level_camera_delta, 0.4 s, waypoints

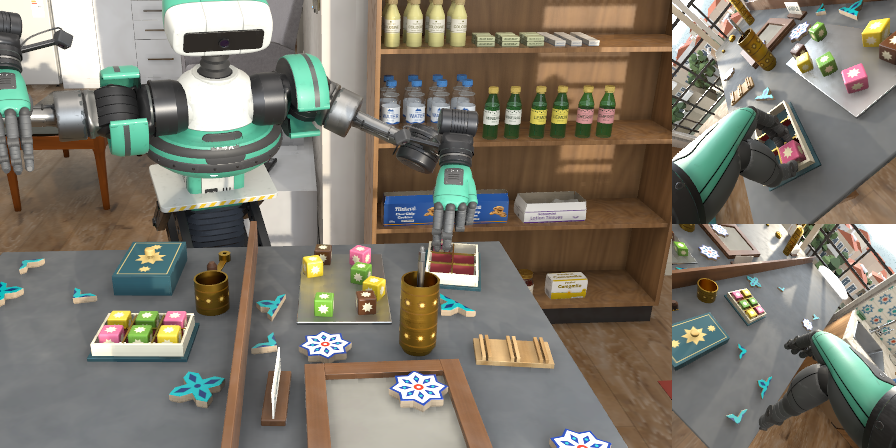R -513 373 1174, 0 100 0, 35 0 -93, 96, tips 15 -12 123, 21 106 124, 4 106 125, -13 107 122, -28 104 102. L 197 562 1250, 0 100 -1, 15 1 99, 26, tips 15 -26 125, 24 -67 126, 7 -68 125, -10 -43 56, -22 -41 51. Base. Camera 602, 0 39 92, 100 0 0

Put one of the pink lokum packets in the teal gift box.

R500500500t500500500 L500501500500500500506t500503500i500497500m500496500r500500500l501501501 B500500500
